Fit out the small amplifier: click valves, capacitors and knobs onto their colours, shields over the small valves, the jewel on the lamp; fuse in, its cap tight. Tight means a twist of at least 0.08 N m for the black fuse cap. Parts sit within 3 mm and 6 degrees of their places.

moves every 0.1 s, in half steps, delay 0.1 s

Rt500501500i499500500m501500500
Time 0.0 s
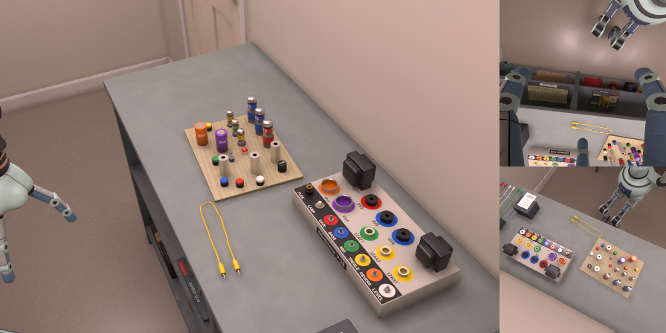C541 R401660398499600500493500600142t500418647i571541647m429541647e320605428

R509502508t500512500i490494500m510494500
R523506522
R541512541501500499500t500511499i491495499m509495499
R556516560t500507499i491495499m509495499
R563518576500502500500t500506500i490495500m510495500
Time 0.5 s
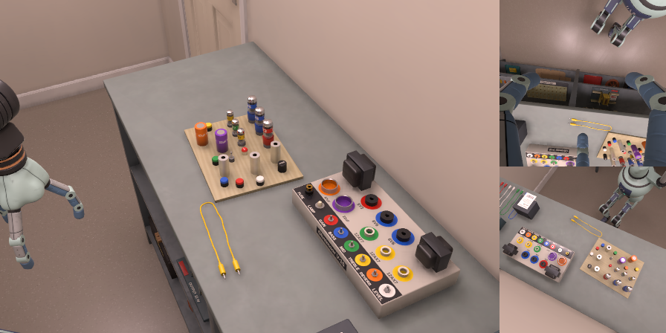C541 R407662404500600500493500600122t500431647i560534647m440534647e322605427

R563518582t500505500i490494500m510494500
R557518584t500506500i489494500m511494500
R551518587t500507500i490494500m510494500
R547516592t500508500i490494500m510494500
R544516594501502499500t500508500i490494500m510494500
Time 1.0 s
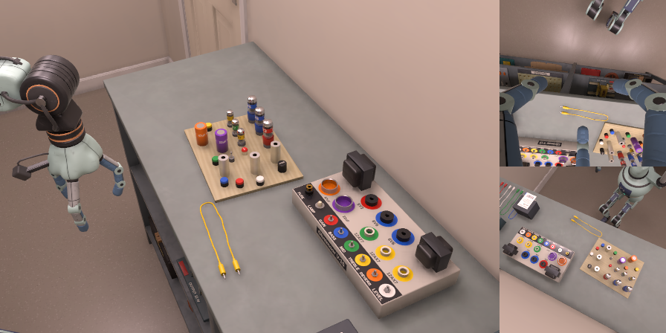C541 R422667427499600499494501600092t500441646i544526647m456526647e334608425

R537516596t500509500i490494500m510494500
R533518597t500509500i490494500m510494500
R527516597503502500500t500510500i490494500m510494500
R523516599t500512500i491495500m509495500
R519516600t500512500i496497500m504497500
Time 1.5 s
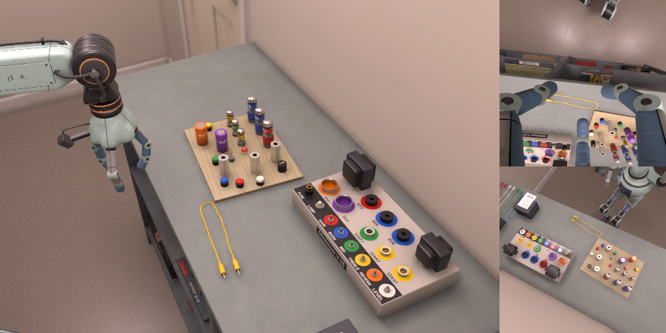C541 R432672456499600499496501600057t500457647i529517647m471517647e349614432

R513516603t500512500i497498500m503498500
R509516602t500504499i494496498m507496498
R503516602501502499500t500516494i477487489m523487489
R499514603t500506499i493496498m507496498
R495514602t500517495i483490492m517490492
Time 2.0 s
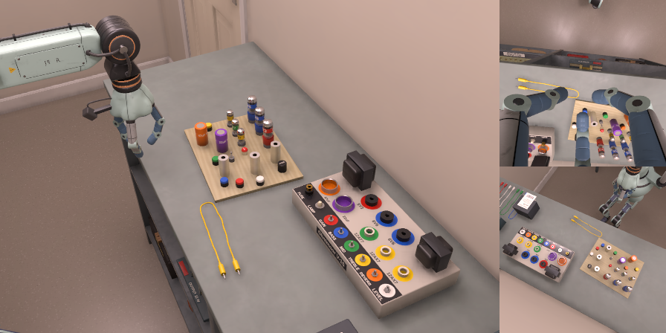C541 R434676481500600499497501600024t500473644i515508642m485508642e356619441

R493514589503500500500t500495504i513508506m487508506
R493510569t500494503
R495506542
R497502517
R500500503i502501500
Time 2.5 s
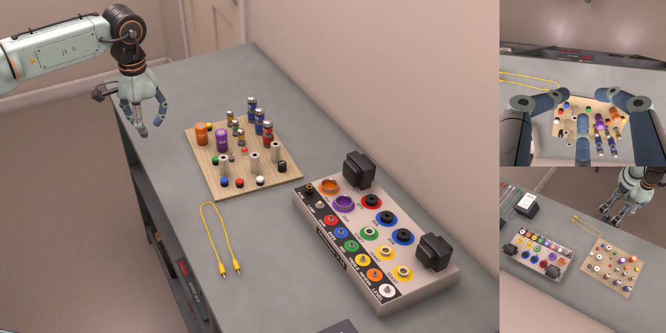C541 R433678500500600500497500600040t500471647i524514647m476514647e361625451

hold
hold
B503499503
B511495509
B521491518
B532487527
